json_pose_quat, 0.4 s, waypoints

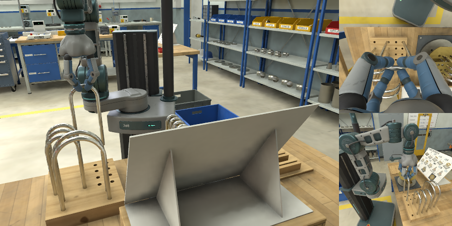R 403 -97 323, 1 0 -100, 39 92 0, 16, tips 0 -17 156, 17 0 156, 0 18 156, -18 0 157. Base. Camera 1240 204 561, -93 -3 -37, -2 100 -2
{"arm": {"position": [0.403, -0.097, 0.323], "rotation": [0.003, 0.200, 0.980, 0.001], "gripper": 0.016, "thumb": [0.000, -0.017, 0.156], "index": [0.017, 0.000, 0.156], "middle": [0.000, 0.018, 0.156], "ring": [-0.018, 0.000, 0.157]}, "base": [0.000, 0.000, 0.000]}

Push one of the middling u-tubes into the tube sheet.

{"arm": {"position": [0.366, 0.037, 0.369], "rotation": [0.000, 0.201, 0.980, 0.000], "gripper": 0.001, "thumb": [0.000, -0.001, 0.147], "index": [-0.009, 0.000, 0.140], "middle": [0.000, -0.008, 0.140], "ring": [0.009, 0.000, 0.140]}}
